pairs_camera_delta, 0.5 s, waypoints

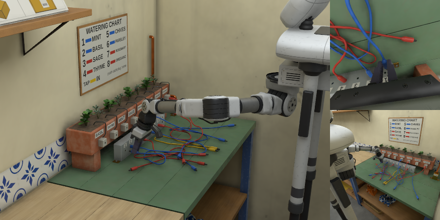R -128 174 2171, -31 85 43, -41 29 -87, 13. Base. Camera 928, 1 -95 -33

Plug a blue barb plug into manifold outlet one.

position x=-6 y=+6 z=+4 rotation rx=+0.0 ry=+0.1 rz=+0.2 grip=-13 | base forward=+0 left=+0 turn_left=+0.0
